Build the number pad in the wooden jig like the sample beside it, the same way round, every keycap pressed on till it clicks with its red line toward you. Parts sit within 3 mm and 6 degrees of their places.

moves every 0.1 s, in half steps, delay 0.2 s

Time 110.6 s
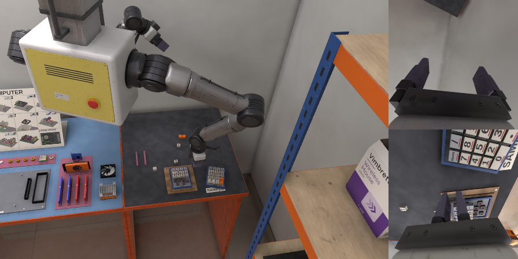C544 R519809509501600500523500403016e564698485 L475695590561574529457501590094e392722572

R418500436500504500500
R438500452500504500500
R463504471
R482508483
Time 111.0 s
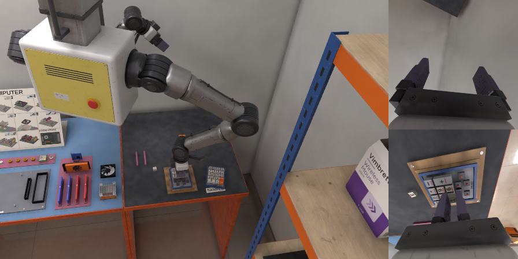C544 R500809493500600500519500402016e559708481 L475695590561574529457501590094e392722573

R493506496
hold
hold
R502510501
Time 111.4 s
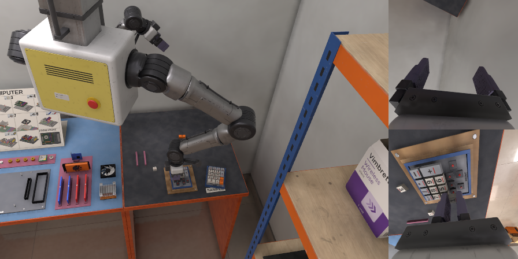C544 R497810491500600500519500402016e558710480 L475695590561574529457501590094e392722573

R502518501
R500518500
R500510500
R500506500
R500504500500500500510
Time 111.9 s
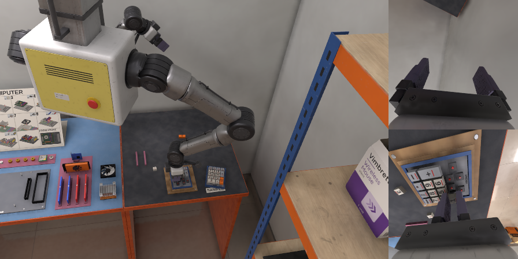C544 R498813491500600500519500402016e557712481 L475695590561574529457501590094e392722572

R500502500500500500506
hold
hold
hold
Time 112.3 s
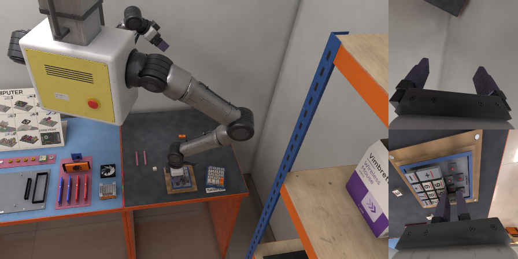C544 R498814491500600500519500402022e557712481 L475695590561574529457501590094e392722572

R500496500
R500490500500500500479
hold
hold
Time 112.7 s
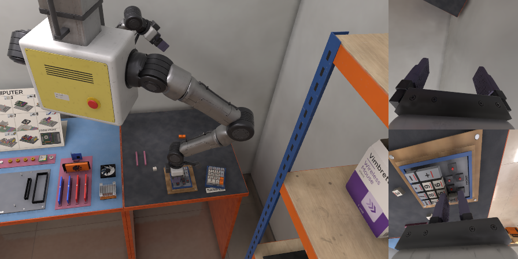C544 R498814491500600500519500402022e557712481 L475695590561574529457501590094e392722572

R500500500
hold
R500508500
R500516500
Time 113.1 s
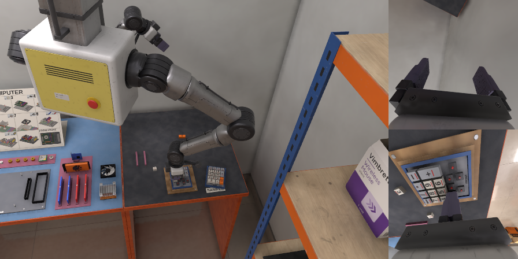C544 R498813491500600500519500402000e557711481 L475695590561574529457501590094e392722572

R500520500
R500522500
R500524500
hold
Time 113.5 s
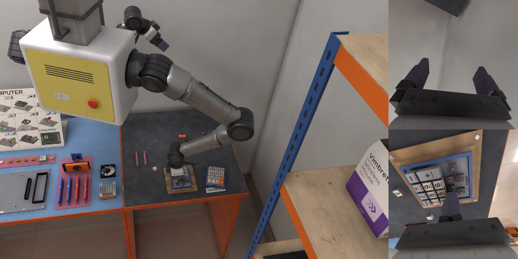C544 R498814491500600500519500402000e557712481 L475695590561574529457501590094e392722572

hold
R498502499
R499482504500498500525
R500476525500484500500
